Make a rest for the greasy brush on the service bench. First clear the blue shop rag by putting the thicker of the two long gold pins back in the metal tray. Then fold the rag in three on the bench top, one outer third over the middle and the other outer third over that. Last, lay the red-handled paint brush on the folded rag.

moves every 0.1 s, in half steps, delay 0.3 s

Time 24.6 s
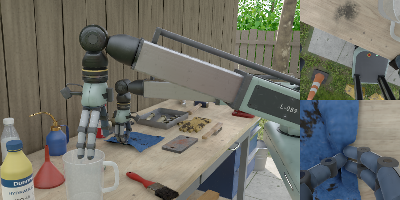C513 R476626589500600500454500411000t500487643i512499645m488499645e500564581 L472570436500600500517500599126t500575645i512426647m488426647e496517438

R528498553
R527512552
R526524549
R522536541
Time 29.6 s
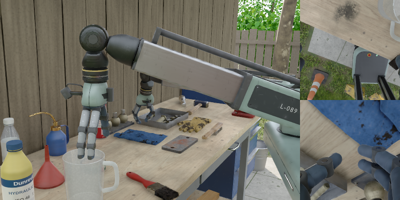C513 R495618644488596524404495473022t500480645i512519647m488519646e523559615 L472570436500600500517500599126t500575645i512426647m488426647e496517438

R514490597486612574500
R514490597481608577500
R514492597477604580500
R515492595474598580500
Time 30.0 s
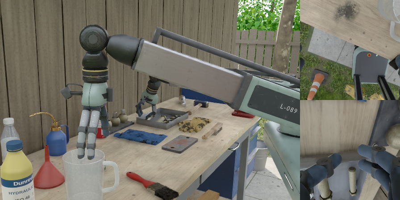C513 R497616661474590535417460539022t500480645i512519647m488519646e532561624 L472570436500600500517500599126t500575645i512426647m488426647e496517438

R513500591474584573500
R512510585478568561500
R510520574484546543500
R508526560491528526500
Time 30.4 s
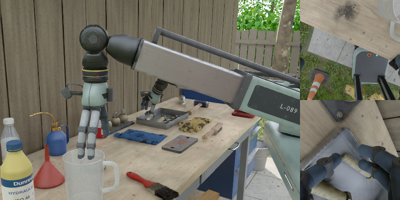C513 R499615678460580545478444580022t500480645i512519647m488519646e541565632 L472570436500600500517500599126t500575645i512426647m488426647e496517438

R507524545
R504518528
R502508514499502502500
hold
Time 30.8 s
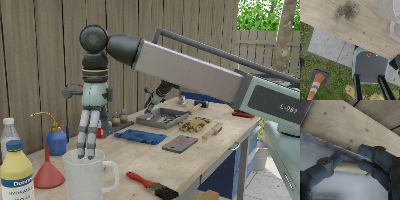C513 R500617691453572551521453586022t500480645i512519647m488519646e545571641 L472570436500600500517500599126t500575645i512426647m488426647e496517438

R502500501
hold
hold
R500510500
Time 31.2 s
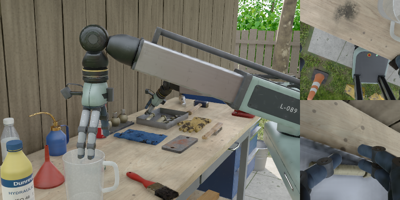C513 R501620695453572551524454586022t500480645i512519647m488519646e545574645 L472570436500600500517500599126t500575645i512426647m488426647e496517438

R500520500
R500528500
R500526500
R501516498
R505506496
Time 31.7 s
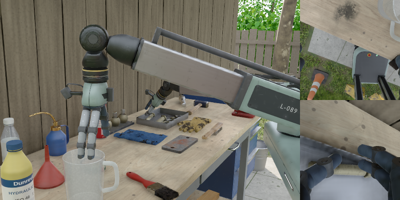C513 R501622695453572551524454586022t500480645i512519647m488519646e545575645 L472570436500600500517500599126t500575645i512426647m488426647e496517438

R514500495t500500501
R520498493t500499501
R527496490
R532494486
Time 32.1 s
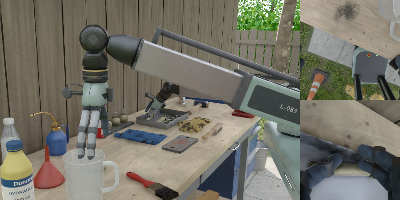C513 R501625695453572551524454586021t500481645i512519647m488519646e545578645 L472570436500600500517500599126t500575645i512426647m488426647e496517438

R536494484
R540494482
R542490483
R541484485t500499500
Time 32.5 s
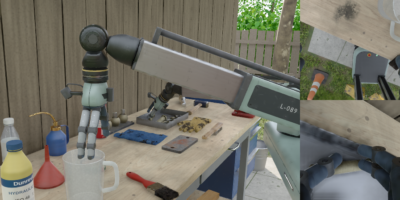C513 R505625694453572551524454586021t500480646i512519647m488519646e549578643 L472570436500600500517500599126t500575645i512426647m488426647e496517438

R532472486
R523462485
R512458484
R505464484
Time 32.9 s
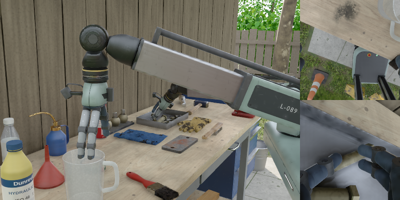C513 R511624691453572551524454586022t500480646i512519647m488519646e555577640 L472570436500600500517500599126t500575645i512426647m488426647e496517438

R499476487t500501500
R499486494
hold
hold
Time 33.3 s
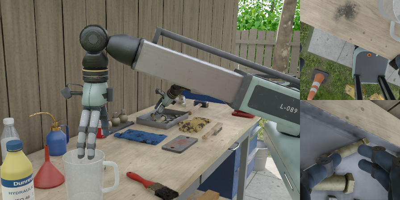C513 R514618689453572551524454586022t500479646i512519647m488519646e558572637 L472570436500600500517500599126t500575645i512426647m488426647e496517438

hold
R493500510503504500500
R486502522507508498500
R475504538511516495500
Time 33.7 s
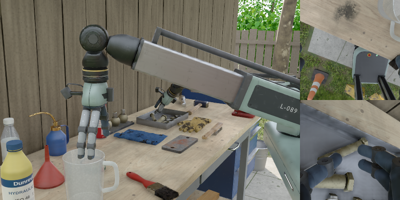C513 R514616688453572551524454586022t500480646i512519647m488519646e558570637 L472570436500600500517500599126t500575645i512426647m488426647e496517438

R468508551513520492500
R464510556513524492500
R464514553513522492500
R475522538511516495500
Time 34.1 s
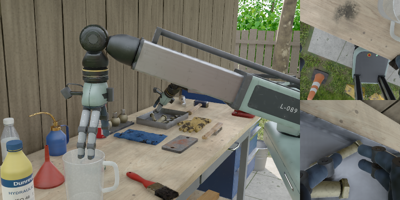C513 R512617692457571557528451582022t500480646i512519647m488519646e555571638 L472570436500600500517500599126t500575645i512426647m488426647e496517438

R486530522
R497530508503504500500
R502524501
R512514501
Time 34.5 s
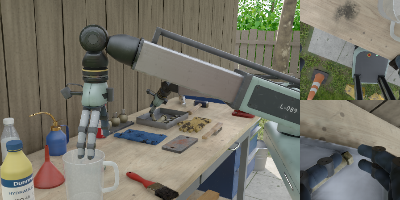C513 R507620701467568566535444575022t500480646i512519647m488519646e544575642 L472570436500600500517500599126t500575645i512426647m488426647e496517438

R522506504
R528500506
R526498504
R524498505
